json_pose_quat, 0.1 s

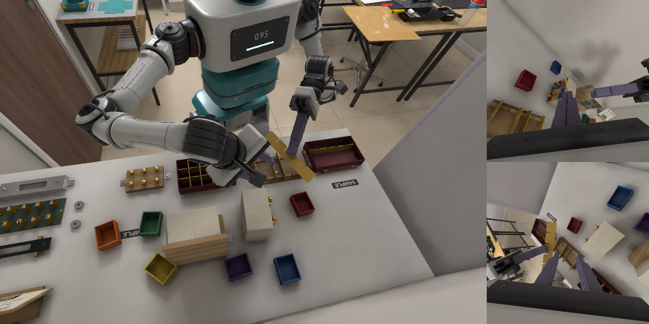R 475 -195 238, -5 57 -82, 8 -82 -57, 44. L 454 -76 209, 56 -67 -49, 6 -56 83, 1. Base. Camera 712 -423 744, -46 32 -83, 52 85 5
{"right": {"position": [0.475, -0.195, 0.238], "rotation": [0.300, -0.953, -0.045, 0.010], "gripper": 0.044}, "left": {"position": [0.454, -0.076, 0.209], "rotation": [0.440, 0.849, 0.160, 0.245], "gripper": 0.001}, "base": [0.000, 0.000, 0.000]}

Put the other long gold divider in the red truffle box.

{"right": {"position": [0.445, -0.238, 0.229], "rotation": [0.300, -0.953, -0.046, 0.013]}, "left": {"gripper": 0.000}}
